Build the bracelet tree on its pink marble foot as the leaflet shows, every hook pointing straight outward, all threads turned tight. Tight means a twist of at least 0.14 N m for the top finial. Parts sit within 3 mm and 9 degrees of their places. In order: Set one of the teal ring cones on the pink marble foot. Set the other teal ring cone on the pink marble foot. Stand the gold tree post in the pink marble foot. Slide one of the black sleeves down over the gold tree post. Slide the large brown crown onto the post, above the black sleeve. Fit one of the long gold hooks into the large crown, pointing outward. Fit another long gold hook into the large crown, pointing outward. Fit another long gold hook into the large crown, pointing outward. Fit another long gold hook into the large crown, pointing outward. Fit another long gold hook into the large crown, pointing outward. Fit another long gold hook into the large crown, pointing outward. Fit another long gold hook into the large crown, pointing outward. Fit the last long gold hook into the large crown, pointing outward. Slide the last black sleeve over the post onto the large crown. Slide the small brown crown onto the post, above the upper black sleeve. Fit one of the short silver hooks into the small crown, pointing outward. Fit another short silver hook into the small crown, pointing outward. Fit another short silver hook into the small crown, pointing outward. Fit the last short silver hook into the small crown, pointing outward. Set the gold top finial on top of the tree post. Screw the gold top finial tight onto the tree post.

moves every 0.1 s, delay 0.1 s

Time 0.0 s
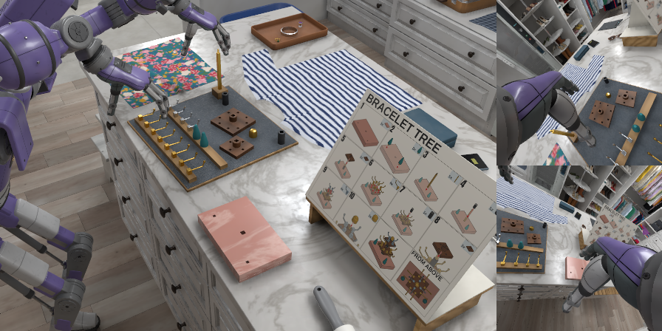C540 R438671507500600500600500507096t515488623i521606624m504606625r487607622e361628450 L470684597500600500400500493096t515512623i521394624m504394625r487393622e402673644

hold
R500496500 L500496500
R499488500e501493498 L499488500e499490499
R498480500500500499500e501485497 L499479500500500499500e498482499
R499477500e500480498 L499475500e497477498
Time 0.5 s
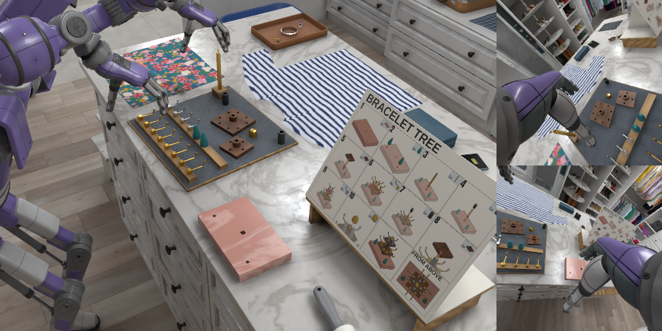C540 R437666507501600500600499507096t515488623i521606624m504606625r487607622e361625449 L469678597501600500400501493096t515512623i521394624m504394625r487393622e402669644

R500480500e501480500 L500480500e497479498
R501485500e501480500 L501486500e497481499
R502493500500500501500e502487500 L502495500500500501500
R502500500e503497500 L501502500
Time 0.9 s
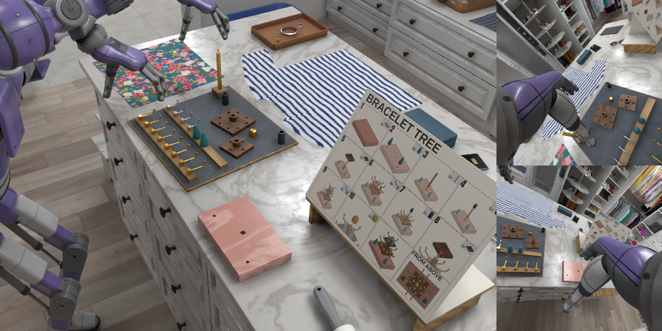C540 R437659507500600500600500507096t515488623i521606624m504606625r487607622e362617449 L470671597501600500400501493096t515512623i521394624m504394625r487393622e400661643

R501502500
hold
hold
hold
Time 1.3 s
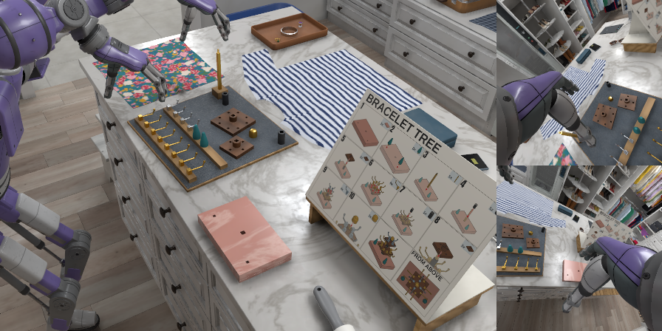C540 R437660507500600500600500507096t515488623i521606624m504606625r487607622e362617449 L470672597500600500400500493096t515512623i521394624m504394625r487393622e401662643

B500499500
B501497500
B502493501
B503490501
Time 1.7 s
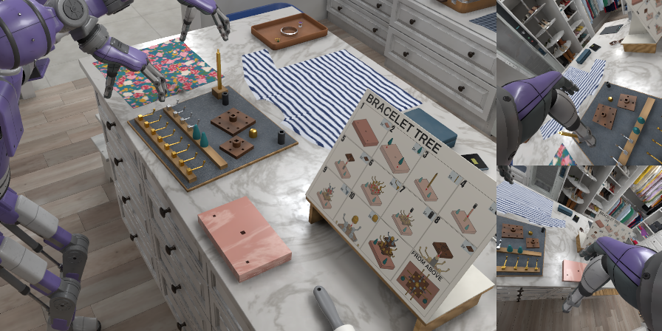C540 R438660506500600500600500507096t515488623i521606624m504606625r487607622e363617448 L470672596500600500400500493096t515512623i521394624m504394625r487393622e401662642

B504487501
B505484502
B506482502
B507479502
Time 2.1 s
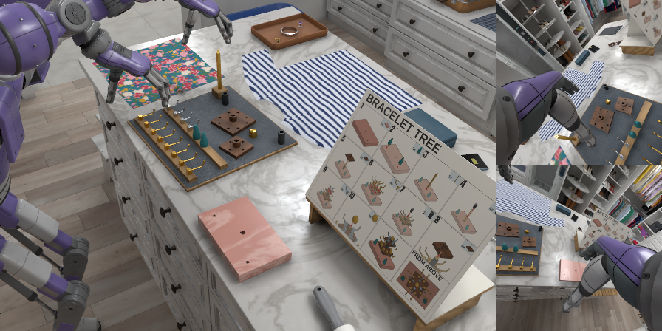C540 R441660500500600500600500507096t515488623i521606624m504606625r487607622e366617442 L472672590500600500400500492096t515512623i521394624m504394625r487393622e403662636

B508476502
B508474503
B509472503
B510469503
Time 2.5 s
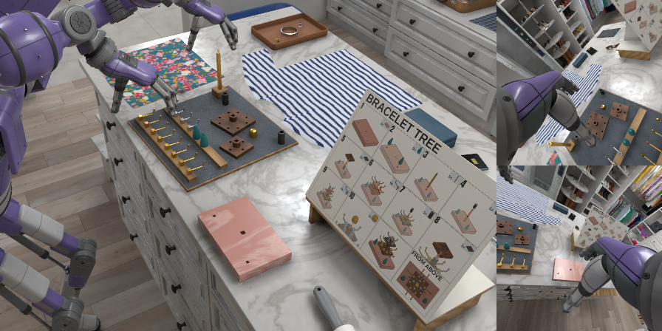C540 R445660490500600500600500508096t515488623i521606624m504606625r487607622e371617431 L476672580500600500400500492096t515512623i521394624m504394625r487393622e407662626

B510467503
L501500499 B511465504
B511464504
B512463504
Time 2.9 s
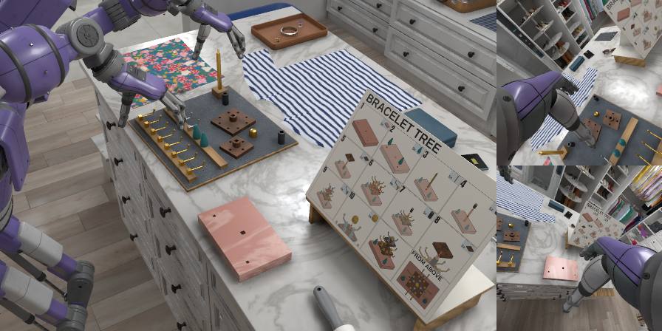C540 R452660477500600500600500509096t515488623i521606624m504606625r487607622e378617417 L482672567500600500400500491096t515512623i521394624m504394625r487393622e412662612

B512462504
B512461504
B512462504
B513461504
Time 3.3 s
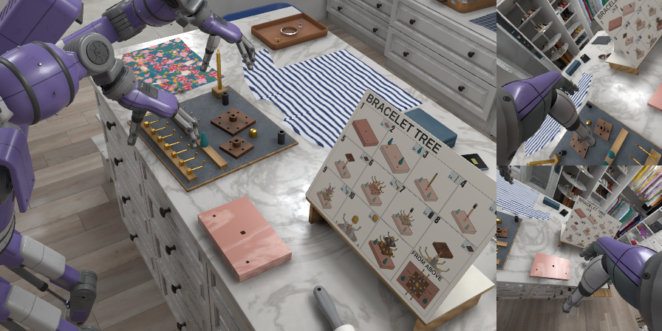C540 R459660462500600500599500511096t515488623i521606624m504606625r487607622e386617401 L488672553500600500401500489096t515512623i521394624m504394625r487393622e417662596

B513461504
B512461504
B512462504
B512463504
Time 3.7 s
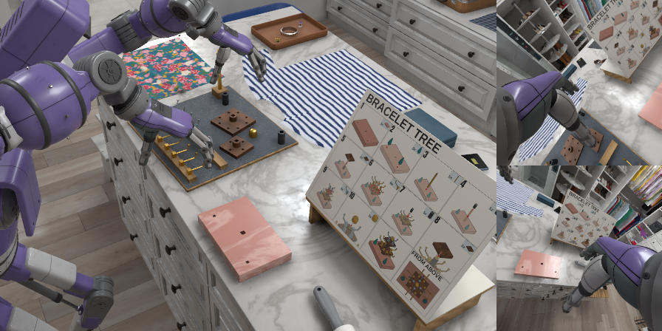C540 R467660447500600500599500512096t515488623i521606624m504606625r487607622e394617385 L495672538500600500401500488096t515512623i521394624m504394625r487393622e423662581

B512463504
B511465503
B510466503
B510468503
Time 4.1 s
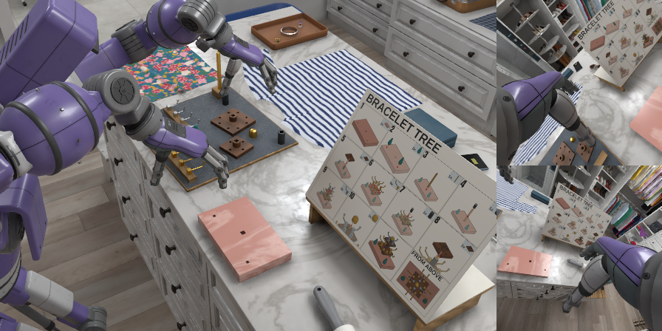C540 R474660433500600500599500513096t515488623i521606624m504606625r487607622e402617371 L501672525500600500401500487096t515512623i521394624m504394625r487393622e429662567

B510470503
B509471503
B508474503
B508476503
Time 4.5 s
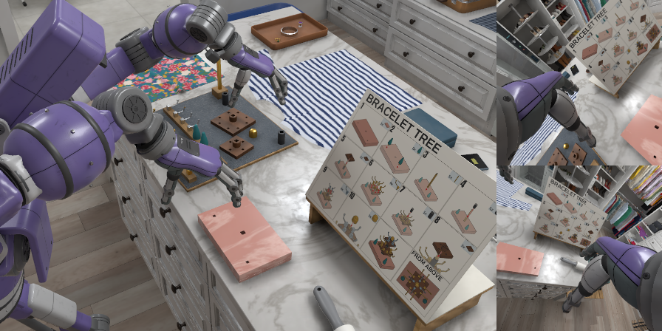C540 R480660422500600500599500514096t515488623i521606624m504606625r487607622e409617359 L506672514500600500401500486096t515512623i521394624m504394625r487393622e434662555

B507479502
B506482502
B504485502
B503488501
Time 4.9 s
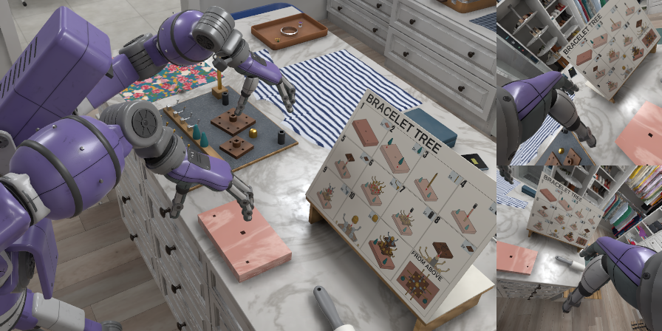C540 R484660415500600500599500514096t515488623i521606624m504606625r487607622e413617352 L509672507500600500401500486096t515512623i521394624m504394625r487393622e437662548

B503491501
B502494501
B501497500
hold
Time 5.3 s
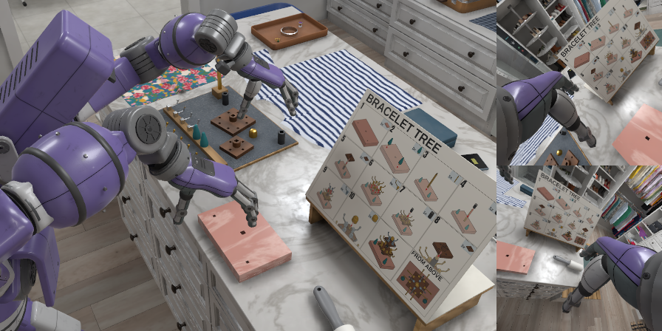C540 R485660413500600500599500515096t515488623i521606624m504606625r487607622e414617349 L510672505500600500401500485096t515512623i521394624m504394625r487393622e438662545

hold
hold
hold
hold
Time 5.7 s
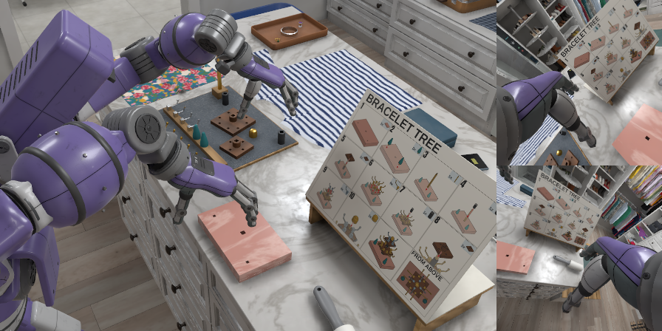C540 R485660413500600500599500514096t515488623i521606624m504606625r487607622e414617349 L510672505500600500401500485096t515512623i521394624m504394625r487393622e438662546

Lm500502500
Li498500500m500519499r500511501
Li496500500m500544485r500542494
Li495500500m502554462r502563467
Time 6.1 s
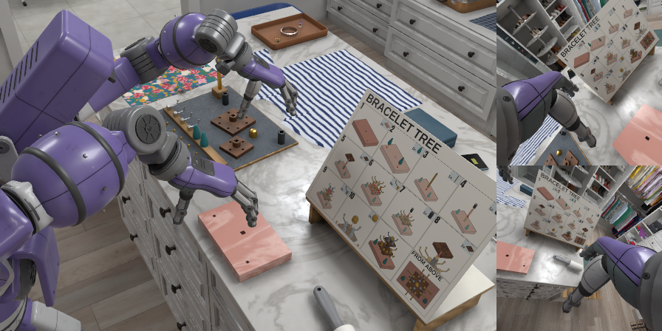C540 R485660413500600500599500514096t515488623i521606624m504606625r487607622e414617349 L510672505500600500401500485091t515512623i519395624m504418622r487412622e438662546

Lm502539457r503549448
Li498500500m502516471r502521457
Lr501502478
Lm500501494
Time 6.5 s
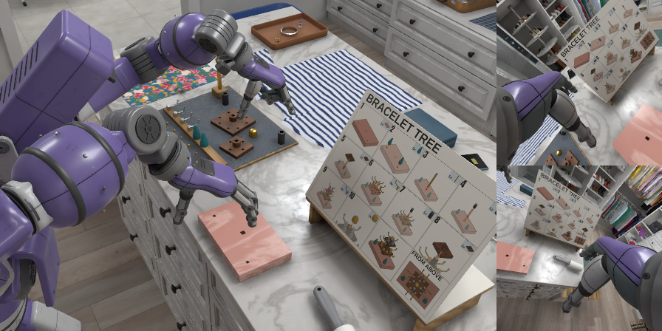C540 R485660413500600500599500514096t515488623i521606624m504606625r487607622e414617349 L510672505500600500401500485071t515512623i515395624m506457579r490460569e438662546

Li500501500m500500495r500499497
R502504498503498498500 Lt500494502i500506502
R504510496509495496500 Lt500489501i500511501
R508521491516492493500 Lt500489501i500515501
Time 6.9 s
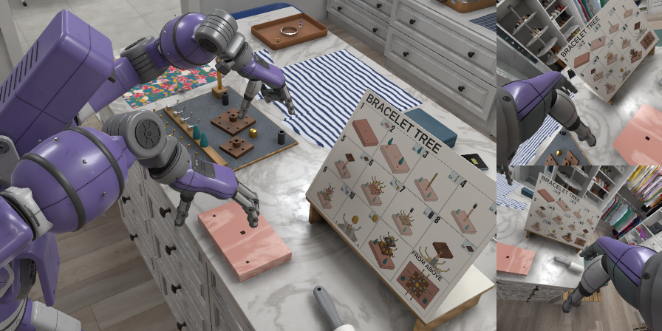C540 R486662412503600506598496518096t515488623i521606624m504606625r487607622e414621345 L510672505500600500401500485062t515506625i515401626m506457574r490459566e438662546

R512533488522489490500 Lt500489500i500511500
R514546487526488491500 Lt500489500i500510500
R514554488527488492500 Lt500489500i500511500
R513560490526490494500 Lt500489500i500511500
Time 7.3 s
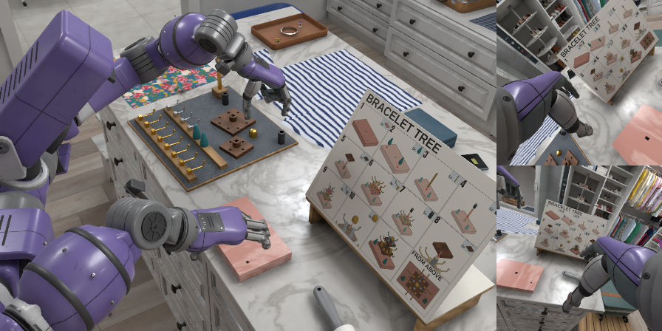C540 R492680408512590542592474529096t515488623i521606624m504606625r487607622e416656324 L510672505500600500401500485040t515492625i515417626m506457574r490459566e438662546

R512561491524493497500 Lt500490500i500505500
R511560492521495499500 Lt500491500i500505500
R511560492519496500500e486565504 Lt500497499i500507499r500500499
R509548493515497500500e490551509 Lt501485497i502521496m500500497r500500497
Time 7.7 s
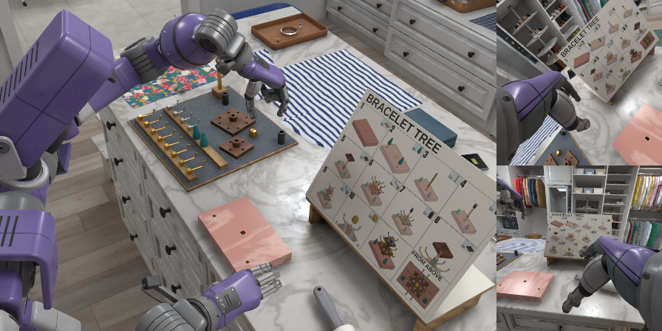C540 R497705406510571570589462526096t515488623i521606624m504606625r487607622e411693322 L510672505500600500401500485025t515481624i515426625m506457574r490459566e438662546

R506533495509499500500e492552514 Lt500501500i500501500m500500501r500501500
R503519498504499500500e496543515 Lt500502501i499494501m500500501r500500501
Re500521509 Lt499505501
R500500500500500500500
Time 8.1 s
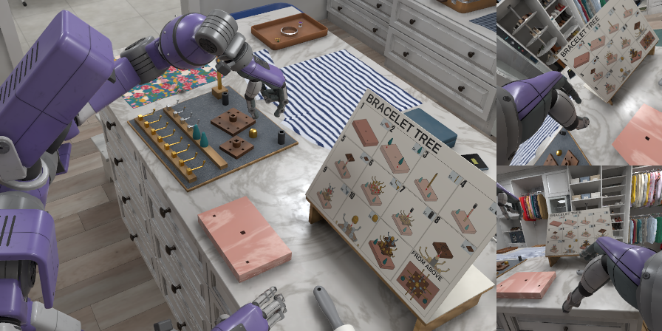C540 R498714405508564577588459524096t515488623i521606624m504606625r487607622e409709327 L510672505500600500401500485023t515480624i515428625m506457574r490460566e438662546

R500500500
hold
hold
L500502497497500500500
L500504492493500500500
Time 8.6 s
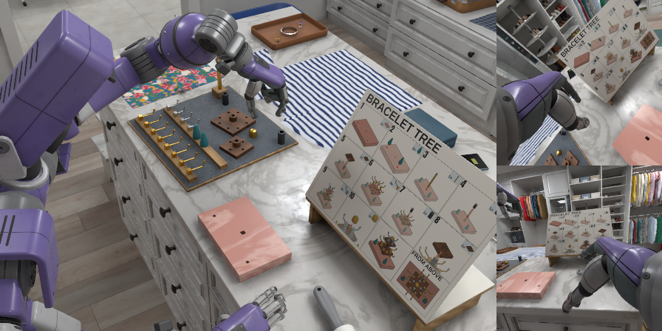C540 R498714405509564577588459524096t515488623i521606624m504606625r487607622e409709327 L510672504500600498401500485023t515480624i515427625m506457574r490460566e438662546

L499507488489500501500
L498509483485500502500e498508504
L496509479480500503500e496510506
L495508475475499504500e494514508
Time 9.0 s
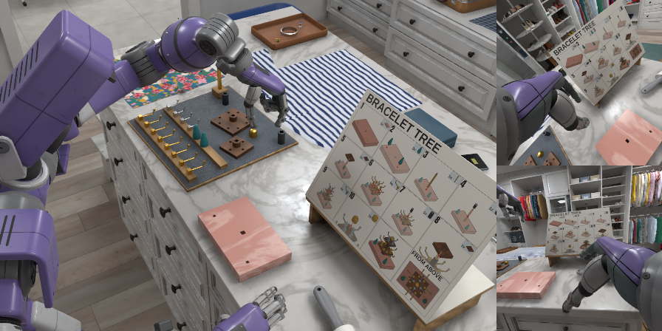C540 R498714405509564577588459524096t515488623i521606624m504606625r487607622e409709327 L509676496497597476401494486023t515480624i515427625m506457574r490460566e437666547

L493505472470497505500e494517508
L490501469466496508500e494520508
L488497469462495511500e492522509
L486490471458494514500e491523509
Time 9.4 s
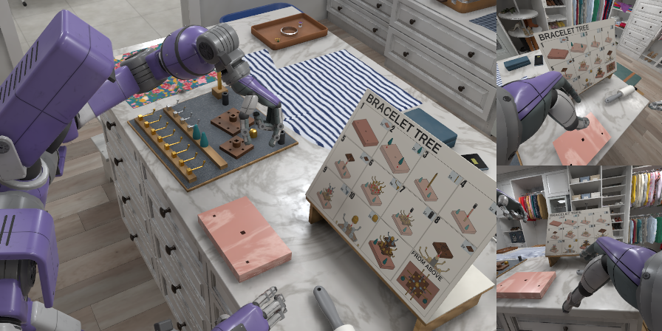C540 R498714405509564577588459524096t515488623i521606624m504606625r487607622e409709327 L505676481489573432404475488023t515480624i515427625m506457574r490460566e434674551

L485482476455492518500e488522510
L485475482452491523500e486524510
L487468491449491528500e484524510
L490464502447491532500e480524511
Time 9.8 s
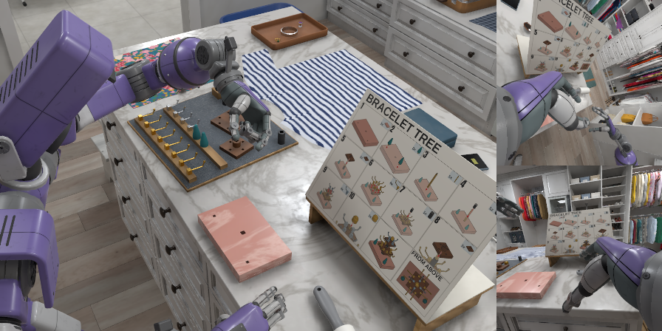C540 R498714405509564577588459524096t515488623i521606624m504606625r487607622e409709327 L498663472487507401419441506023t515480624i515427625m506457574r490460566e428684555

L494462514445491537500
L500464527445492540500
L506469539443494543500
L510478549442496546500
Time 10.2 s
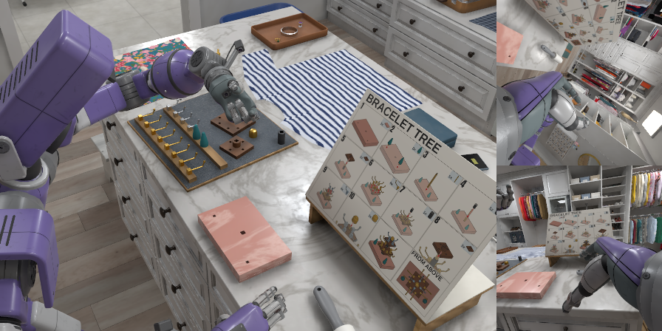C540 R498714405509564577588459524096t515488623i521606624m504606625r487607622e409709327 L499644483520432429458429556023t515480624i515427625m506457574r490460566e418694560

L514490557441498549500
L517503561440499549500
L517517561440499548500
L516530562439498548500
